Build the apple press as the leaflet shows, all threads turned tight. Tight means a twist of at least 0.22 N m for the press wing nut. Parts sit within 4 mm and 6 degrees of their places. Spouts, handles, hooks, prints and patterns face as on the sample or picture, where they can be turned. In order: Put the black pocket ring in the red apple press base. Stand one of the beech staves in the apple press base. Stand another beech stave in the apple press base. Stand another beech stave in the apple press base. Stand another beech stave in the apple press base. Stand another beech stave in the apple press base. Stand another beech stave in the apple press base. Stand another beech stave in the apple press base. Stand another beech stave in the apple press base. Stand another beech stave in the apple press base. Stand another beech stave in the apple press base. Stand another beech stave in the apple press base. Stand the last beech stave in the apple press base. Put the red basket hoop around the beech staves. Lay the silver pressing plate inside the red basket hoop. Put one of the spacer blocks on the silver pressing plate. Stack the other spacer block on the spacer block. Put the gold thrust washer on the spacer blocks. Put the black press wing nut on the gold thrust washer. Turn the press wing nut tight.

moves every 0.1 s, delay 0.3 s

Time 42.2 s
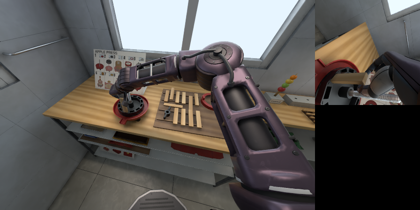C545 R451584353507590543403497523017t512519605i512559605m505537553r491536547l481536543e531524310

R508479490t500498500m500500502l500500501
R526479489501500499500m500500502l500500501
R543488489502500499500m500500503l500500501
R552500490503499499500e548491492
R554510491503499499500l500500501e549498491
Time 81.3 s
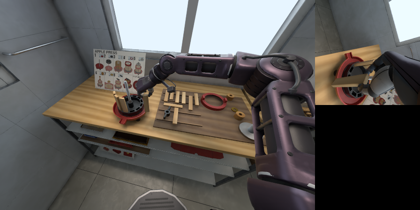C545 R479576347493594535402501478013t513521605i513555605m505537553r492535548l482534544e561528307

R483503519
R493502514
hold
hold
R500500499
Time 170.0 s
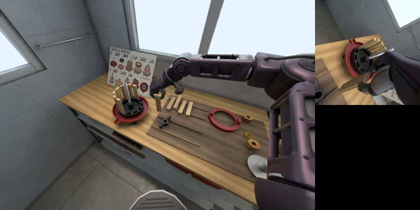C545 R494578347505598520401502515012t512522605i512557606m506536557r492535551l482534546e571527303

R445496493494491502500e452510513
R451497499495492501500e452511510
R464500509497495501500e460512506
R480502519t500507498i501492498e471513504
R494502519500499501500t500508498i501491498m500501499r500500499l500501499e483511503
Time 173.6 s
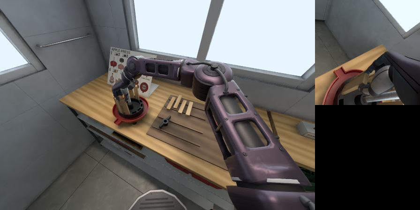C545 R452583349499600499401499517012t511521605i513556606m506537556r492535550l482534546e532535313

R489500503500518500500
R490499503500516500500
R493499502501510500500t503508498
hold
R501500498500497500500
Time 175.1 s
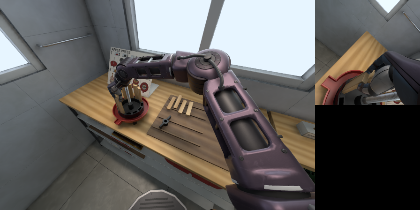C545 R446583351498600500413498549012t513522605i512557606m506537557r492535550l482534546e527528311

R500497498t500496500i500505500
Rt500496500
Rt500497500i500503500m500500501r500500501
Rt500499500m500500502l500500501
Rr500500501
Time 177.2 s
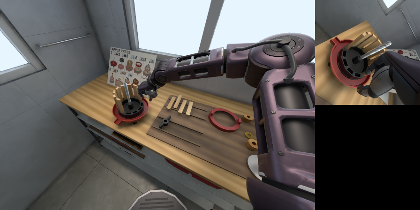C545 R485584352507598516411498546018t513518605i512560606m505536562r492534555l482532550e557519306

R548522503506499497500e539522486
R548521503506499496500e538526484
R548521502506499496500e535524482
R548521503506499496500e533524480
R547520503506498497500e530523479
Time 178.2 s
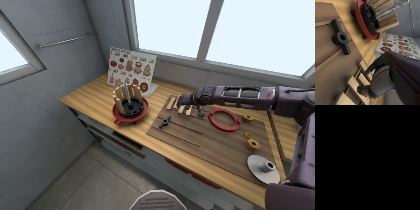C545 R535606357516592537409499541018t513518605i512560606m505536562r492534555l482532550e592540290

hold
hold
hold
R499509499t500499500i500502500
R499518500
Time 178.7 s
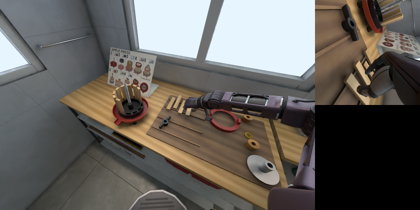C545 R543610357518590540408500540018t513518605i512560606m505536562r492534555l482532550e597545285

R499521500500499500500
R498518500t500499500
R499516499
R499514499
R499509498
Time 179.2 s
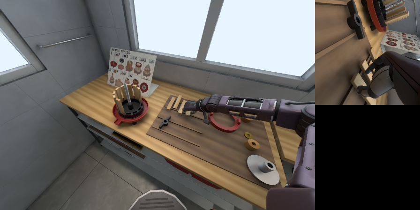C545 R543617358517590540408500540019t512517605i512562606m505536562r492534555l482532550e596547286

hold
R499499499
hold
hold
hold
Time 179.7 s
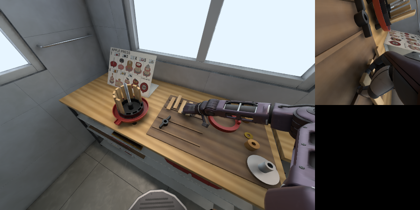C545 R543622357517590540408500539020t512517605i512562606m505536562r492534555l482532550e595551287

Rt500506500i500493500
hold
Rt500506500i500493500
Ri500494500
Rt501504499i501494499m500500499
Ri501494498m500500498r500500498l500501499
R499498499i501495498
R500491500t500504499i500496499m500500498r500500498l500500498
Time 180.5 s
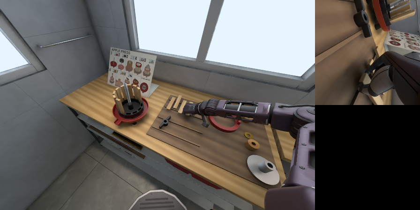C545 R543622357517590540408500539013t512521605i512557607m505536562r492534555l482532550e595551287

R500482501
R501475503
R502471505
R503469509
R504468512e498484500
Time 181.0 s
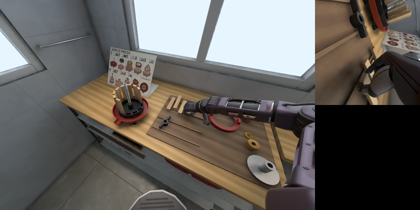C545 R543617358517590540408500540013t513521605i513556606m505537560r492534553l482533548e596549287

R506470516
R508471519
R509475522
R509477523
R507475519
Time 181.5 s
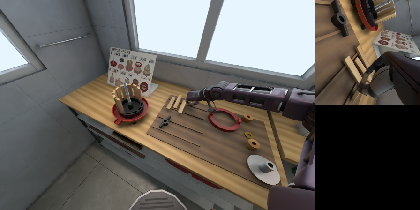C545 R546601364517590540408500539013t513520605i512556606m505537560r492534553l482532548e595541287

R505470513
R502466506
R500466501e499487498
R499477499e499488498
Re500494498
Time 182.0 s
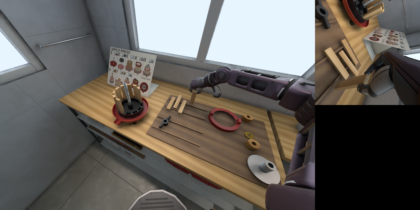C545 R550588373517590540408500539013t513520605i512556606m505537560r492534553l482532548e593539289

hold
hold
hold
R482498493498498500500t500509498i501492498m500500498r500501499l500501499
R464497486497495500500t500511497i501490497m500500497r500500498l501501498
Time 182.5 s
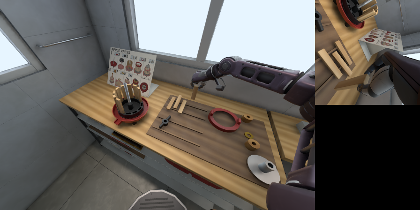C545 R550581374517590540408500539013t513520605i512556606m505537560r492534553l482532548e592535289

R450495482496493500500t500512497i502489497
R447495481496493501500m500500497r500500498l500500498e485489511
R445495480495493501500t501511498r500500498l500500498e482487512
R445496480495492501500m500500498r500500498e479488514
R445496480495492501500m500500498r500500498l500501498
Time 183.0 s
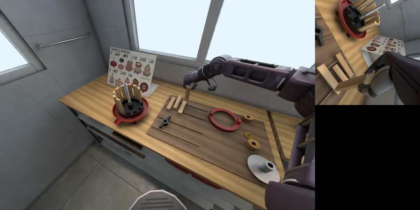C545 R536580369514592537406501533012t512521604i513555606m505537557r492534551l483533546e589533291

R445496480495492502500
R445496480495493502500
R445495480495493501500m500501499r499501499l500501499e470492515
R446495480495492501500e467492515
R446495480495492501500e466494514
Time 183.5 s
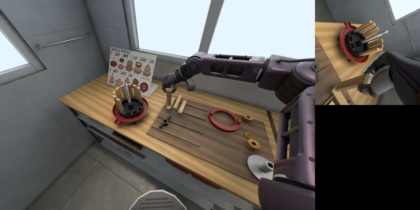C545 R508578359508595530402502520012t512521605i513555606m505537554r492534548l482534544e578528298

R446496481495492501500e464497514
R445496480495493501500r500501499e462499513
R444496480495493502500e461500511
R446496481496493502500e459502510
R450497487496493501500e459506509
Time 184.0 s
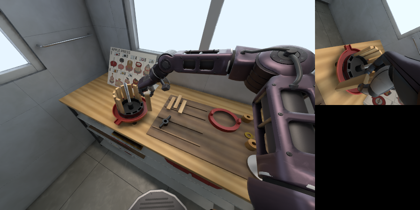C545 R481576349503597522400502507013t512521605i513555606m505538553r491535548l482535543e561524306

R456499496496494501500e460511508
R471501510498496501500e469514506
R487503519e481514504
R498502515e491509503
R500501506500500500500e498503500
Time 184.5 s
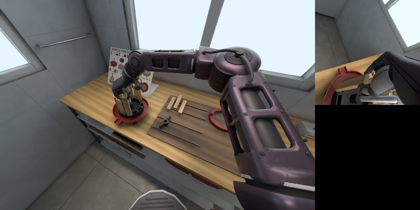C545 R456575343499599514400500495013t512521605i513555606m505538553r491536547l482535543e541527311

hold
R500499499
hold
R500500499500501501500
R501500499499502502500t503511497i501490497r500501500
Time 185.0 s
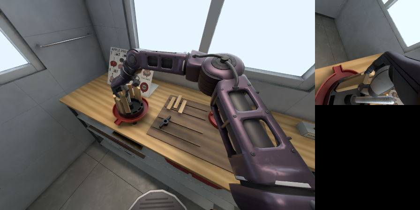C545 R455576348499599514400500495013t512521605i513555606m505538553r491536547l482535543e535530312

R501501499499502501500
R500502499
R499504499500501500500
R499505499t500510497
R500505499
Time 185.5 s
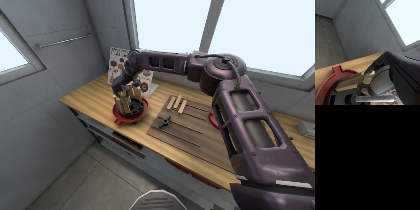C545 R455577348498599513400498497012t514522605i513556606m505538553r491536547l482535543e536531312

R499505499
R499505498
R499506498
R500505499
R500505499
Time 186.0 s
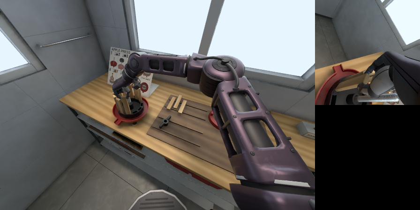C545 R455579349498599513400498498013t513522604i513555606m505538553r491536547l482535543e536532313

R499505499
R499505499
R499504499
hold
hold
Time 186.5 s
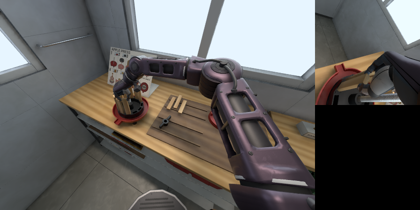C545 R455582348498599513400498497013t513522604i513555606m505538553r491536547l482535543e537533313

hold
R496499499500506500500
R492499499500512500500
R489499499500516500500
R488499500500517500500e486480494
R487499501500517500500e483480493
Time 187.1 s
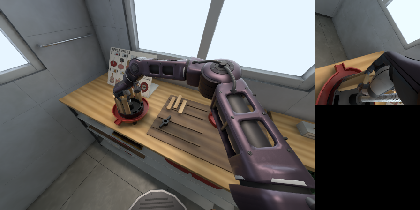C545 R455583348498599513400498500013t513521604i513555606m505538553r491536547l482535543e536533313

R487499502500518500500e481479491
R489499502501517500500
R489499503501517500500
R489499503500517500500e482493494
R490499503500516501500e486498497
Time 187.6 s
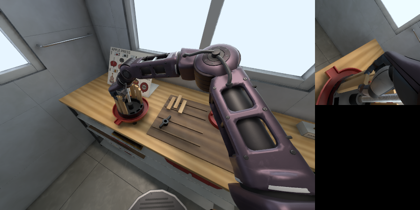C545 R449583349502599513404498529013t512521604i513555605m505538553r491536547l482535543e529524310

R494499502500510501500e492499498
Re497500499
R501499498501498500500
R503499497501494500500e509507505
hold
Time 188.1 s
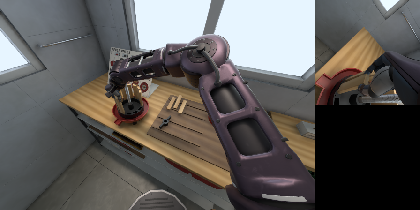C545 R445583351505599512415498553013t512521604i513555605m505538553r491536547l482535543e521520307

hold
hold
hold
hold
R500500499
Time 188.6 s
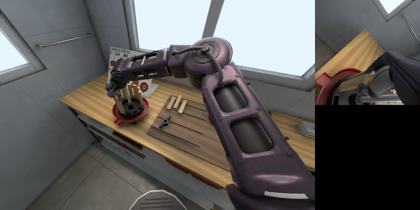C545 R446583351504599513413497548013t513521604i513555605m505538553r491536547l482535543e524522308

R501500499
hold
R500500498
hold
hold
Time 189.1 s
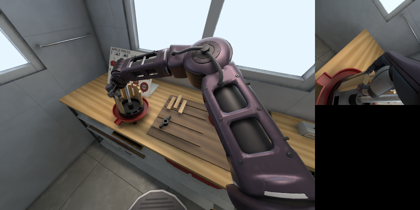C545 R446583351504599513413497548013t513521604i513555605m505538553r491536547l482535543e524522308

hold
R500499499t501506499i500495499
R500498499t500501500i500499500e503504502
R500497499t500498500i500502500e504506503
R500497499t500497500i500503500e503505503
hold
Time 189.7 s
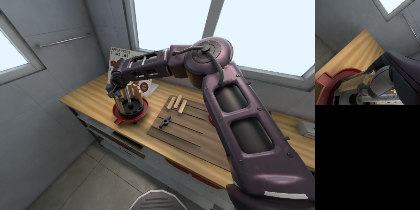C545 R446583350504599513413497548013t513521604i513555606m505538553r491536547l482535543e524522308

hold
Rt500501500i500502500m500499504r500498502l500499503
Rt500501500m500499506r500499503
Rm500499506r500498506l501498505
Rm500500502r500500504
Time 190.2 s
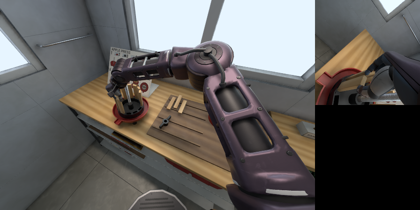C545 R446582350504599513413497549018t513518604i513558606m505538553r491536547l482535543e525524309

Rm500500502r500500502l500500502
Rm500500502r500500502l500500501
Rl500500501
Rm500500502
R499498498m500500502r500500502l500500501
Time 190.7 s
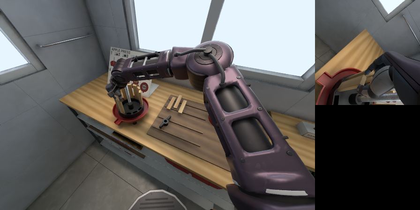C545 R446582350504599513413497549017t513519604i513560606m505536559r492535552l482533548e525524309

R498491496l500500501
R500484494
R515487496501499499500
R532495500503499498500
R546504504504499497500e537490498
R550509505504499497500
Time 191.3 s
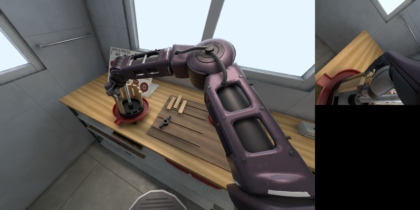C545 R446579349504599513413497548017t513519604i513560606m505536562r492534555l482533549e526522309

R551512506504499497500
R551512506504499497500
R551514507504499497500e539501494
R550515506504499497500
R550518506505500497500
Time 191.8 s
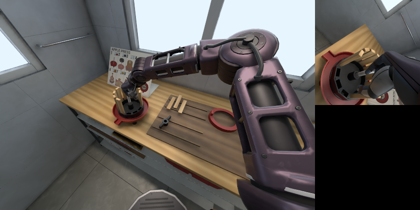C545 R467581352508598519412498547017t513519604i513560606m505536562r492534555l482533550e543519308

R548519505505500497500
R547521506504499497500e536520493
R547523506504499496500e536522491
R546524506504499496500e535526490
R546525506505499497500e534527488
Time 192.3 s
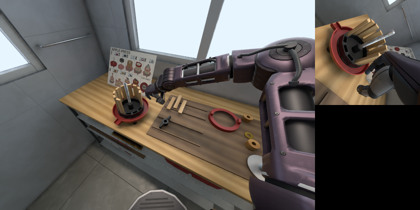C545 R493589356512595527411498546017t513519604i513560606m505536562r492534555l482533550e563522304

R545525506505499497500e530523487
R545526505504500497500e529524485
R541523505504500497500e526525485
R535520505504500498500e520520487
R521511503
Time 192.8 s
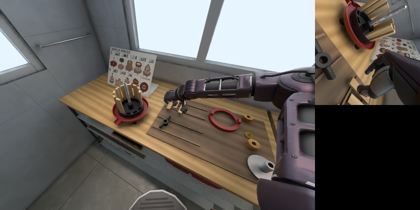C545 R517602359516592535410499544017t513519604i513560606m505536562r492534555l482533550e581534299

R508504500501500499500
hold
hold
hold
hold
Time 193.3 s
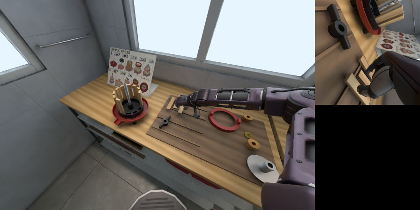C545 R532610362519590539410500543017t513519604i513560606m505536562r492534555l482533550e588542294

hold
R498499500
hold
R498499500
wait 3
R499509499t500498500i500502500
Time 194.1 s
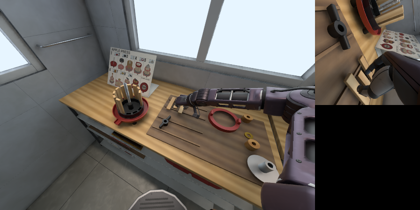C545 R532610362519590539410500543017t513519604i513560606m505536562r492534555l482533550e588542294

R499518499
R500522499
R500519499
R499516499
R499513499
R499508499
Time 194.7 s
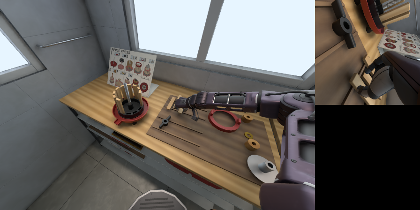C545 R532616362519590539410500543019t513517604i513562606m505536562r492534555l482533550e588545295

hold
hold
hold
Rt500505500i500494499
hold
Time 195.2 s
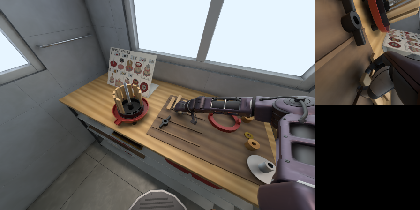C545 R532622362519590539410500543020t513517604i513562606m505536562r492534555l482533550e587550296

Ri500494500
Rt500504500i500496500
Rt500501500i500499500
Rt500502499i500498499m500500499r500500499l501500499
R499495500t500504499i500496499m500500498r500500498
R499486501l500500498
R500478502m500500498r500500498
R501472504
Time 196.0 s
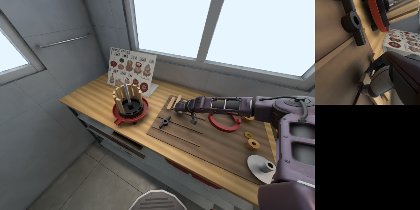C545 R532622362519590539410500543014t513521604i513557605m505536562r492534555l482533550e587550296

R503469507e501481497
R505468511m500500499r500500499e501485497
R506468514e499487499
R508471517e497487500
R509474520
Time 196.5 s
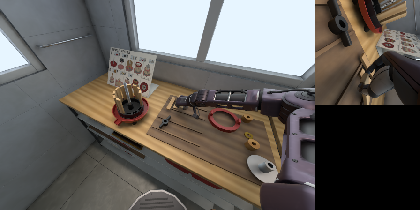C545 R533611364519590539410500543013t513521604i512557605m505536560r492534553l482533548e588542295

R510477522
R509476520
R507472515
R504467509
R501465503
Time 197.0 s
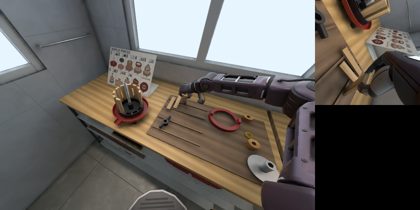C545 R537597373519590539410500543013t513521604i512557605m505536559r492534552l482533548e586537295

R499472500
R499485499
hold
hold
hold
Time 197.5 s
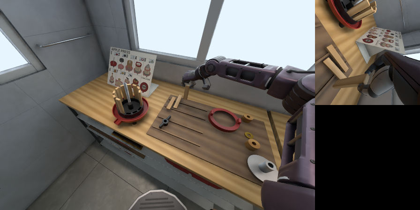C545 R539582378519590539410500543013t513521604i512557605m505536559r492534552l482533548e585534295

hold
R484498492499498500500t500508499i501492499m500501499r500500499l501501499e496494502
R468496485498495500500t500509498i501491498m500500498r500500498l501501498e493491503
R456495480497492500500t500510498m500500497e489490506
R453495478496492501500i502490497r500500498l500500498e487491507
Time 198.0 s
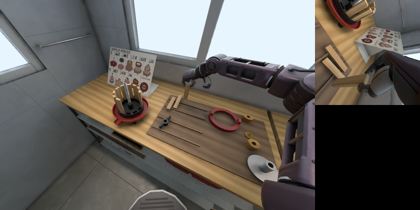C545 R540581378519590539410500543013t513521604i512557605m505536559r492534552l482533548e585533295

R452496477496492501500m500500497r500500498l500500498e485491508
R452496477496491501500t501510498e483492509
R451496478497491501500
R450496477497491501500m500501499r500501498l500501499
R450496477496492501500
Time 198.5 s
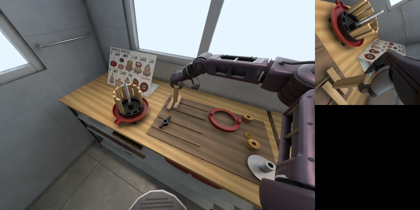C545 R520579369514592536406501533012t512522604i513556605m505536555r492534550l482534545e579529298

R451495477496492501500e474493511
R451495477496491501500e473493510
R451495477497491501500e471494510
R452496478497492501500e470497510
R451496478496492501500e468498509
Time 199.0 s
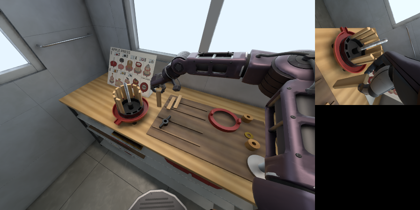C545 R495578358507594532402502518012t512522605i513556605m505537554r492535547l482535543e568525303

R451496477496491501500e466500509
R452496479497491501500e466502508
R456497486497492501500e466507508
R463499496497494501500e468510507
R477502509e476512506
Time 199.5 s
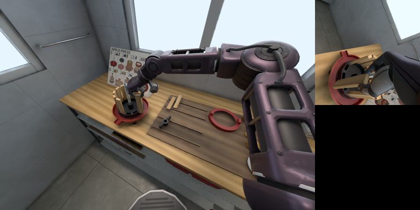C545 R470576346502596526400501503012t512522605i513556605m505537554r492535547l482535543e552523308

R489503518e484513505
R498502515e493509503
hold
hold
hold
